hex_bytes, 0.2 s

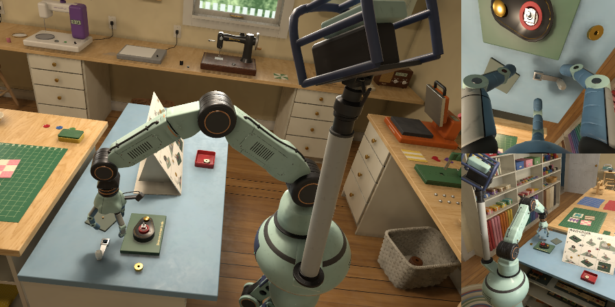R -278 863 822, 1 100 6, -28 6 -96, 81, tips 0 -49 147, 42 24 147, -42 24 147. Base. Camera 958, 7 55 83, 99 -12 0

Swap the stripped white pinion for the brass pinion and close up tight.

6FF8B889B83E7F85A76CE800800800800800800800800800800800800
